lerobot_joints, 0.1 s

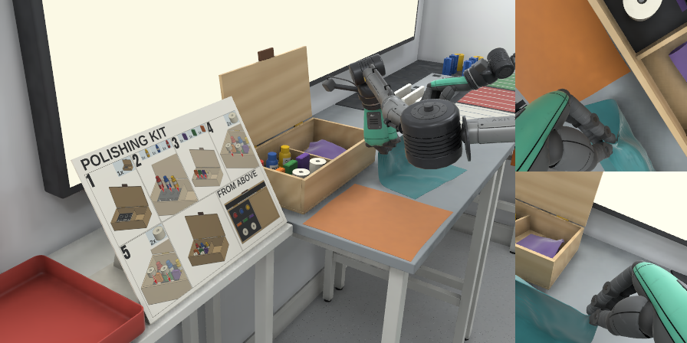R joints 27 78 -29 124 49 -41 58, 515 -250 921, 21 32 -92, 98 -4 21, 0, tips 15 44 125, 24 50 125, 6 51 126, -10 43 56, -22 42 51. L joints 83 22 -75 75 95 -88 147, 537 -28 917, -6 -83 -56, 22 -56 80, 0, tips 15 -42 124, 24 -49 125, 6 -49 126, -10 -43 56, -22 -42 51. Torso joints 234. Base. Camera 36 1218 1439, 53 -74 -42, -81 -58 0
{"right_j1.pos": 27.4, "right_j2.pos": 78.5, "right_j3.pos": -29.4, "right_j4.pos": 123.6, "right_j5.pos": 49.3, "right_j6.pos": -41.0, "right_j7.pos": 58.2, "right_grip.pos": 0, "right_thumb_x.pos": 15.4, "right_thumb_y.pos": 43.6, "right_thumb_z.pos": 125.3, "right_index_x.pos": 24.2, "right_index_y.pos": 50.0, "right_index_z.pos": 125.2, "right_middle_x.pos": 6.4, "right_middle_y.pos": 50.7, "right_middle_z.pos": 126.4, "right_ring_x.pos": -10.0, "right_ring_y.pos": 42.7, "right_ring_z.pos": 56.1, "right_little_x.pos": -21.7, "right_little_y.pos": 41.7, "right_little_z.pos": 50.5, "left_j1.pos": 83.5, "left_j2.pos": 22.3, "left_j3.pos": -74.8, "left_j4.pos": 74.8, "left_j5.pos": 94.7, "left_j6.pos": -87.5, "left_j7.pos": 146.8, "left_grip.pos": 0, "left_thumb_x.pos": 14.6, "left_thumb_y.pos": -41.6, "left_thumb_z.pos": 124.3, "left_index_x.pos": 24.0, "left_index_y.pos": -49.1, "left_index_z.pos": 125.4, "left_middle_x.pos": 5.8, "left_middle_y.pos": -49.3, "left_middle_z.pos": 125.5, "left_ring_x.pos": -10.2, "left_ring_y.pos": -43.3, "left_ring_z.pos": 56.0, "left_little_x.pos": -21.9, "left_little_y.pos": -41.6, "left_little_z.pos": 50.6, "t1.pos": 233.8, "forward.pos": 0.0, "left.pos": 0.0, "turn_left.pos": 0.0}

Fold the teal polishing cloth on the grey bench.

{"right_j1.pos": 19.4, "right_j2.pos": 83.8, "right_j3.pos": -27.3, "right_j4.pos": 129.2, "right_j5.pos": 33.3, "right_j6.pos": -36.6, "right_j7.pos": 75.3, "right_grip.pos": 0, "right_thumb_x.pos": 15.9, "right_thumb_y.pos": 56.0, "right_thumb_z.pos": 121.2, "right_index_x.pos": 22.4, "right_index_y.pos": 43.2, "right_index_z.pos": 122.9, "right_middle_x.pos": 5.6, "right_middle_y.pos": 44.3, "right_middle_z.pos": 123.2, "right_ring_x.pos": -10.2, "right_ring_y.pos": 42.9, "right_ring_z.pos": 56.0, "right_little_x.pos": -21.3, "right_little_y.pos": 41.7, "right_little_z.pos": 50.4, "left_j1.pos": 83.3, "left_j2.pos": 24.5, "left_j3.pos": -75.8, "left_j4.pos": 80.4, "left_j5.pos": 91.8, "left_j6.pos": -85.7, "left_j7.pos": 151.8, "left_grip.pos": 0, "left_thumb_x.pos": 15.7, "left_thumb_y.pos": -51.4, "left_thumb_z.pos": 121.0, "left_index_x.pos": 22.3, "left_index_y.pos": -44.1, "left_index_z.pos": 123.6, "left_middle_x.pos": 5.5, "left_middle_y.pos": -45.5, "left_middle_z.pos": 123.5, "left_ring_x.pos": -10.4, "left_ring_y.pos": -43.5, "left_ring_z.pos": 55.9, "left_little_x.pos": -21.4, "left_little_y.pos": -41.4, "left_little_z.pos": 50.9, "t1.pos": 233.8, "forward.pos": 0.0, "left.pos": 0.1, "turn_left.pos": 0.0}
